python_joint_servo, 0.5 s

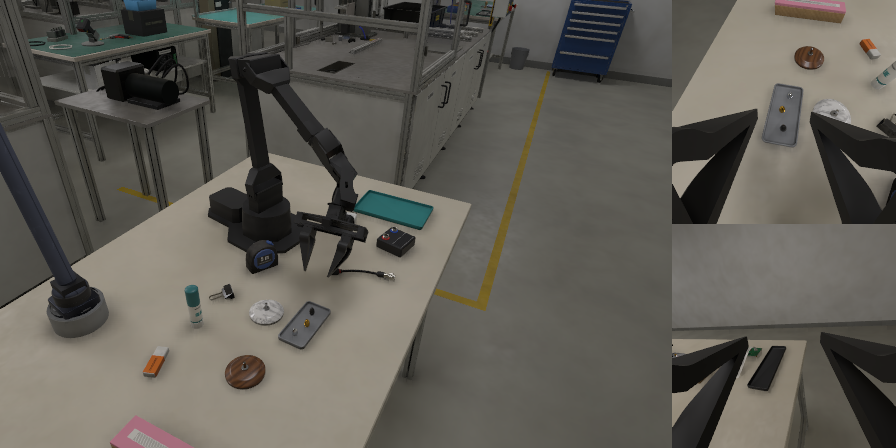R joints -77 -27 143 78 101 68, 281 -555 271, 88 47 -9, 46 -88 -10, 66. L joints 1 -10 138 59 54 69, 347 326 109, 21 -69 -69, -96 -29 0, 48. Camera 771 -227 667, -48 69 -54, 80 60 5
right.servo_j([-1.341, -0.471, 2.498, 1.367, 1.764, 1.184])
right.gripper.move(0.066)
left.servo_j([0.012, -0.171, 2.403, 1.034, 0.936, 1.210])
left.gripper.move(0.048)

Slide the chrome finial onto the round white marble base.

left.servo_j([0.215, 0.040, 2.299, 0.997, 0.813, 1.235])
